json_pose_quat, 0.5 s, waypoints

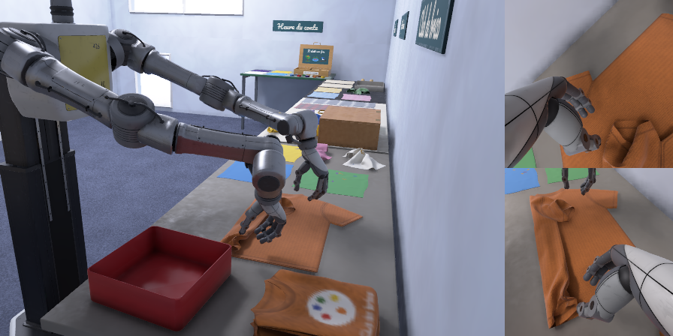R 723 -155 71, -57 1 -82, 59 70 -41, 40, tips 14 23 134, 25 79 135, 7 79 135, -11 79 131. L 808 170 70, -34 0 -94, -92 21 33, 40, tips 14 -22 134, 25 -79 136, 7 -79 135, -11 -79 131. Base. Camera 997 -1086 586, -27 91 -33, 96 29 3
{"right": {"position": [0.723, -0.155, 0.071], "rotation": [0.278, -0.370, -0.879, 0.113], "gripper": 0.040, "thumb": [0.014, 0.023, 0.134], "index": [0.025, 0.079, 0.135], "middle": [0.007, 0.079, 0.135], "ring": [-0.011, 0.079, 0.131]}, "left": {"position": [0.808, 0.170, 0.070], "rotation": [0.135, 0.619, -0.766, -0.109], "gripper": 0.040, "thumb": [0.014, -0.022, 0.134], "index": [0.025, -0.079, 0.136], "middle": [0.007, -0.079, 0.135], "ring": [-0.011, -0.079, 0.131]}, "base": [0.000, 0.000, 0.000]}

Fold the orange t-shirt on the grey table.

{"right": {"position": [0.744, -0.157, 0.123], "rotation": [0.076, -0.536, -0.840, 0.046], "thumb": [0.014, 0.023, 0.135], "index": [0.024, 0.079, 0.135], "ring": [-0.011, 0.079, 0.132]}, "left": {"position": [0.831, 0.172, 0.122], "rotation": [0.003, 0.707, -0.707, -0.002], "gripper": 0.041, "middle": [0.007, -0.080, 0.135]}}
